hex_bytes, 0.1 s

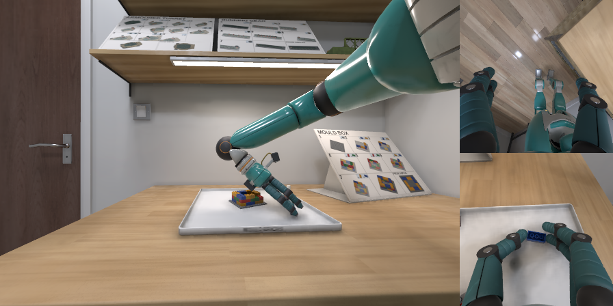R 165 139 409, 73 66 -19, -9 -19 -98, 26, tips 0 -23 146, 12 17 147, -12 22 147. L -377 -56 59, 0 100 0, 70 0 72, 126, tips 0 75 145, 12 -74 147, -12 -74 147. Base. Head -46 0. Camera 163, 0 0 100, 100 0 0

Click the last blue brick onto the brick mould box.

800800800800800800CFC8008008008007E7801800800800800800800800800800000800800800800800800800800800800800800800800
